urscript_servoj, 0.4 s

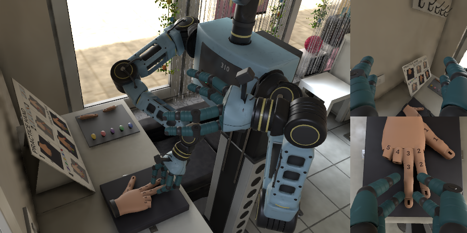R joints 70 3 -110 109 -142 91 28, 339 55 954, 47 -2 -88, -5 -100 0, 27, tips 19 -21 132, 19 22 131, -19 14 130, -19 -14 131. L joints 39 33 28 129 -86 91 -86, 410 231 1451, 61 -79 -10, -78 -62 11, 112, tips 19 66 131, 19 -66 131, -19 -66 131, -19 66 131. Torso joints 841. Base. Camera 695 618 1804, -44 -63 -63, -85 53 6
servoj([1.2188, 0.0473, -1.9248, 1.9033, -2.4752, 1.5842, 0.4935]) # right
rq_move(194) # right
set_thumb([0.019, -0.021, 0.132]) # right
set_index([0.019, 0.022, 0.131]) # right
set_middle([-0.019, 0.014, 0.130]) # right
set_ring([-0.019, -0.014, 0.131]) # right
servoj([0.6747, 0.5836, 0.4847, 2.2552, -1.4951, 1.5797, -1.5010]) # left
rq_move(0) # left
set_thumb([0.019, 0.066, 0.131]) # left
set_index([0.019, -0.066, 0.131]) # left
set_middle([-0.019, -0.066, 0.131]) # left
set_ring([-0.019, 0.066, 0.131]) # left
set_torso([0.841])
set_base([0.000, 0.000, 0.0000])

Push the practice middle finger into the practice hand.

servoj([1.2191, 0.0476, -1.9256, 1.9028, -2.4776, 1.5848, 0.4950]) # right
rq_move(195) # right
set_middle([-0.019, 0.019, 0.130]) # right
set_ring([-0.019, -0.019, 0.131]) # right
servoj([0.6747, 0.5836, 0.4860, 2.2565, -1.4942, 1.5803, -1.4998]) # left
set_base([0.000, 0.000, 0.0002])
